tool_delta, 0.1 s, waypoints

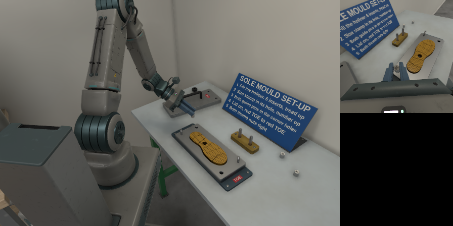R 48 591 803, 75 62 -25, -32 0 -95, 15. Base. Camera 711, -5 59 80, 100 9 0

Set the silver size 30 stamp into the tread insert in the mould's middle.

R511526515495501502497 B500500500
